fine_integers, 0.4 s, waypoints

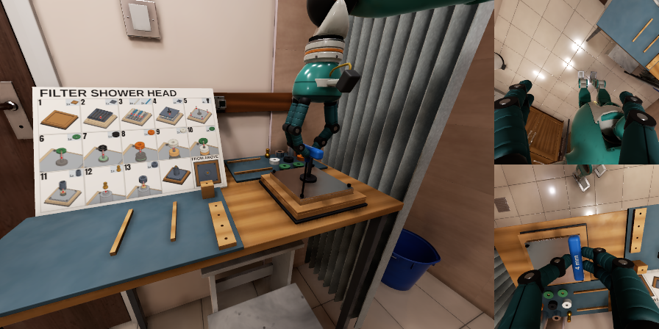R 279 -413 151, 1 2 -100, 60 80 2, 10, tips 0 -14 145, 12 13 146, -12 14 146. L 342 184 389, 0 0 -100, 0 -100 0, 126, tips 0 75 145, 12 -74 147, -12 -74 147. Base. Head -52 22. Camera 165 -72 251, 58 -73 -37, -78 -62 0
27885,-41338,15052,9967,29758,352,1018,0,-1361,14510,1152,1295,14616,-1152,1439,14613,34182,18420,38857,31412,-7,-74,12610,0,7514,14544,1152,-7404,14656,-1152,-7404,14655,0,0,0,-9002,3828

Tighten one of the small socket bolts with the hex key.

27540,-41389,15048,22172,22334,268,0,0,566,13607,1152,-377,13896,-1151,-155,13955,34152,18387,38896,31414,-6,-65,12610,0,7514,14544,1152,-7404,14656,-1151,-7404,14655,4,-6,-2,-8995,3827
